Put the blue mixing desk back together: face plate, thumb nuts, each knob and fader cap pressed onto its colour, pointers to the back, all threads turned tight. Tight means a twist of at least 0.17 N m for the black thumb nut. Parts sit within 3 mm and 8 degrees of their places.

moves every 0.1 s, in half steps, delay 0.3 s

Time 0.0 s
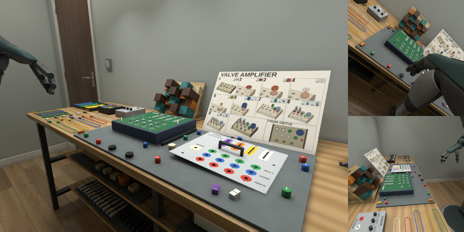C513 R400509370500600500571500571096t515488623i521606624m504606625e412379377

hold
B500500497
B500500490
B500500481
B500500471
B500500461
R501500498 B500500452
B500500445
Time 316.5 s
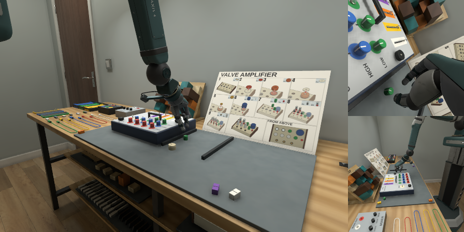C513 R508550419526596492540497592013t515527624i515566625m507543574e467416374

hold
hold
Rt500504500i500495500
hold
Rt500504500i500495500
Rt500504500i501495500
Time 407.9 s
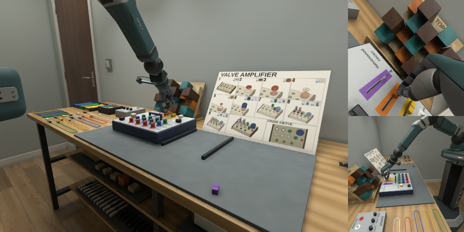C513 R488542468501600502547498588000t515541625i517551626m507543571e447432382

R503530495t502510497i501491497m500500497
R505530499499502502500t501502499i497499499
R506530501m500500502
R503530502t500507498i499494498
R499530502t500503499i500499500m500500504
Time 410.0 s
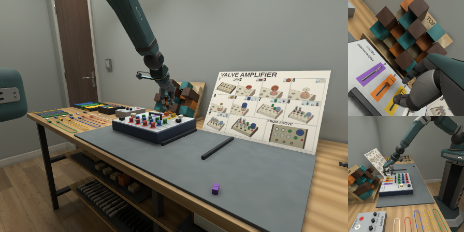C513 R490537458501600502550498586019t515523624i516571626m506543573e447423375

R533504385500518500500
R533506385500518500500
R533506385498520499500
R535506386497520501500
R535506386497522501500
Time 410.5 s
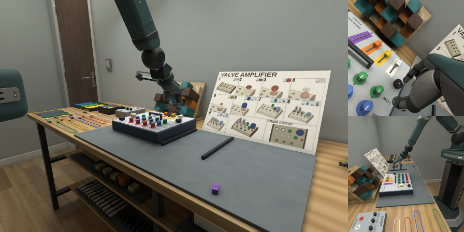C513 R498537428502600503563497578023t515521624i515573626m507543574e451412363

R533504385500524500500
R534504383500524500500
R534506383498524499500
R534506383498526499500
R534504383498526499500
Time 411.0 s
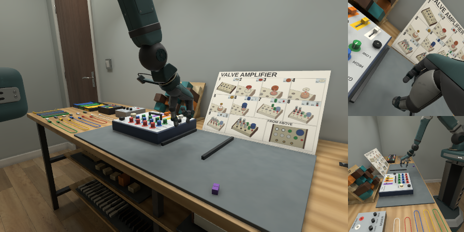C513 R506538398502600502577497564023t515521624i515573626m507543574e456407351

R534504383498528499500
R535506381498528499500
R534508383498528499500
R532514387498528499500
R529520396498526499500
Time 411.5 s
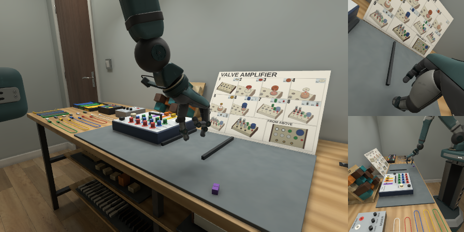C513 R514539368503600502590497543023t515521624i515573626m507543574e462405338

R522528427498518499500
R513528459498510499500
R507520481
hold
hold
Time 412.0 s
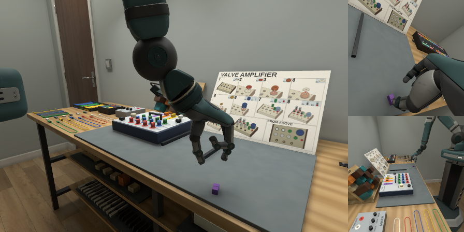C513 R521545341503600501598496521023t515521624i515573626m507543574e470408326

hold
R494514490500502500500
R488530481500504500500
R485540478500506500500
R487544479500506500500
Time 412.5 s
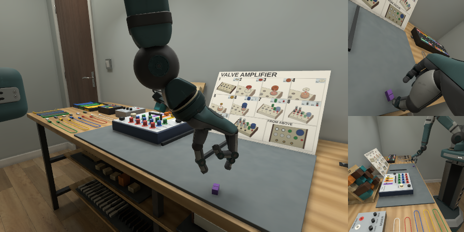C513 R522546340504600500598496520023t515521624i515573626m507543574e471409325

R492540486
R496532495
R496518500
R493506500
R490500501
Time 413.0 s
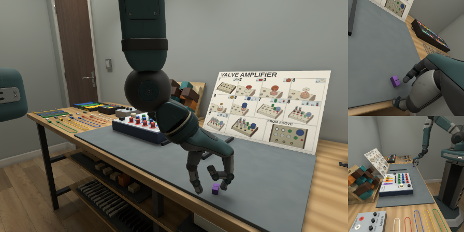C513 R519556335504600501599496516023t515521624i515573626m507543574e478417324

R487500502500500500500
R487500502
R487500502500498500500
R486500504
R486500504500498500500
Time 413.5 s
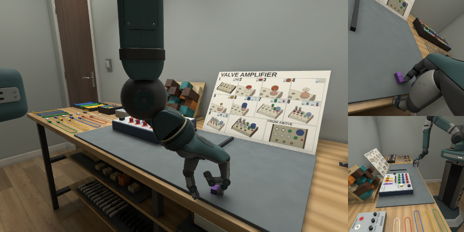C513 R516558335504600501599496517023t515521624i515573626m507543574e479419325

R493500500
R499500497
hold
hold
hold
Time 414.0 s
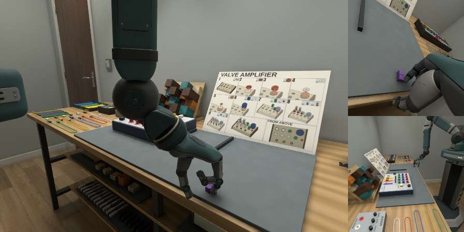C513 R513558335504600501598496518023t515521624i515573626m507543574e479419325

R502482501t500504500i500496499
R505466503496494500500t501515497i501485496m500500498
R511454513487480495500t500506499i500493499m499500500
R516452524479466492500t501517496i502484496m500500498
R520464526476462493500t499494502i499507502m500500501
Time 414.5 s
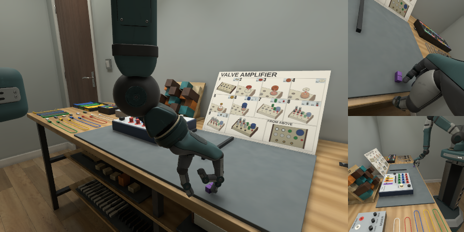C513 R514555335504600499598496520016t515525624i516569624m507543574e477415325

R519478523479466492500
R511498516487478495500
R507510509492488498500
R502510504
hold
